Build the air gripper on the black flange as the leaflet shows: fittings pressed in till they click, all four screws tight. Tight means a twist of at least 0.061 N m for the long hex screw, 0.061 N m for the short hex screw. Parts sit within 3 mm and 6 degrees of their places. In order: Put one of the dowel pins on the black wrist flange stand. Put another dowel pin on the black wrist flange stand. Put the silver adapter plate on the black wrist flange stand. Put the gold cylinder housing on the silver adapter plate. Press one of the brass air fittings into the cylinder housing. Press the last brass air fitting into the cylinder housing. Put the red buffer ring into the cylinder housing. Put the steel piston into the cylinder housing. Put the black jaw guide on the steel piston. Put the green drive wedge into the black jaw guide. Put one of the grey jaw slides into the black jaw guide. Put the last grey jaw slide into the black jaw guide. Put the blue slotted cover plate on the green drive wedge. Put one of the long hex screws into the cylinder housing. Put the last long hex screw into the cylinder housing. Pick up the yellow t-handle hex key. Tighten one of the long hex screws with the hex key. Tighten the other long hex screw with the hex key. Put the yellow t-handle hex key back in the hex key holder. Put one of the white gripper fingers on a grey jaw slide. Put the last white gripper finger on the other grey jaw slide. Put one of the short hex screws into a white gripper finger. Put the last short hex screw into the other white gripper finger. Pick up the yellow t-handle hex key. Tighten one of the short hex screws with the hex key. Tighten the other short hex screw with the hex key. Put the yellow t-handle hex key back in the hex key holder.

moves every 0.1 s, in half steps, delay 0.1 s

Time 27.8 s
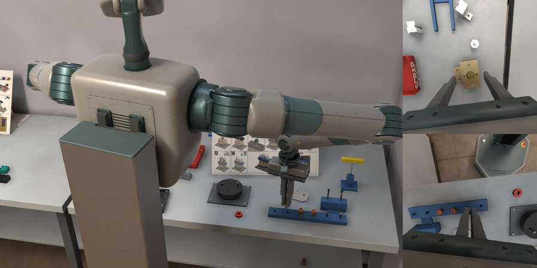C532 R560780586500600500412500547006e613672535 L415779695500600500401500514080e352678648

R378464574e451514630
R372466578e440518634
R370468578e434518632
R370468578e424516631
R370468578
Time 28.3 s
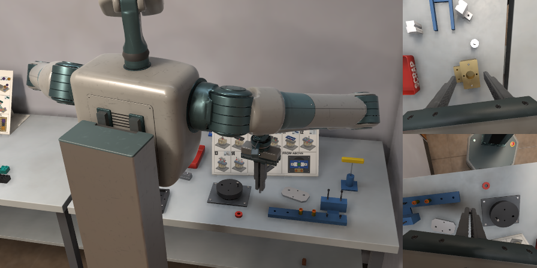C532 R537773601500600500412500547006e601675560 L415779695500600500401500514080e352678648

R372470578502500501500
R376488576
R387510569
R417532547
R452544526
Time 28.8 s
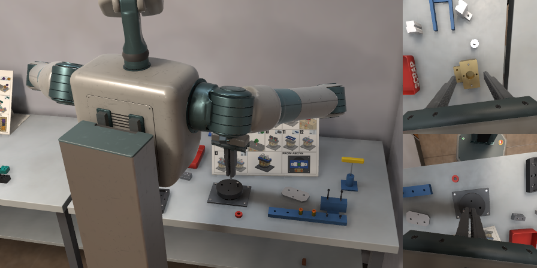C532 R512771616500600500412500547006e584679581 L415779695500600500401500514080e352678648

R480536510
R496522502
hold
R500502497
hold
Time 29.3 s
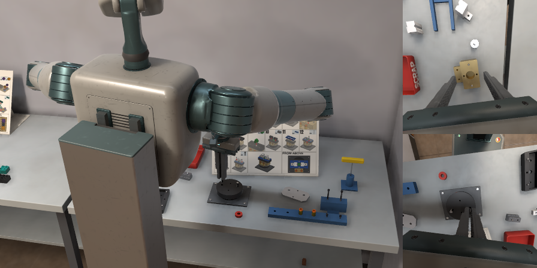C532 R508776619500600500412499547006e581683582 L415779695500600500401500514080e352678648

hold
R500508497
R501516496
R501522496
R501520498
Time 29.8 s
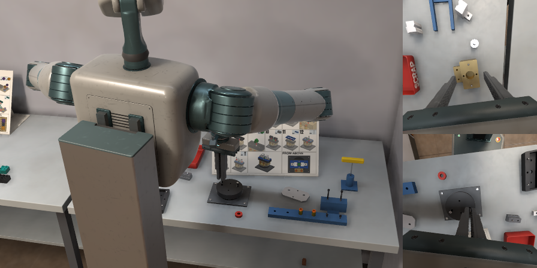C532 R508778619500600500412500547006e581684582 L415779695500600500401500514080e352678648

hold
hold
hold
hold
R500504497
R500510497
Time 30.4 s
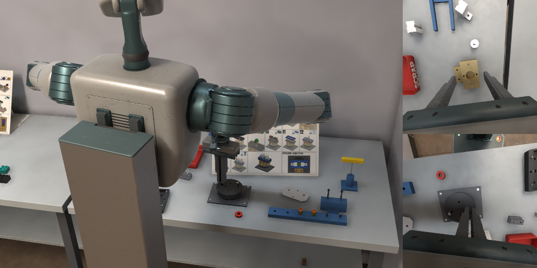C532 R508780619500600500412500547006e580685582 L415779695500600500401500514080e352678648

R500512497
R501510498500500500516
R501506498
hold
hold
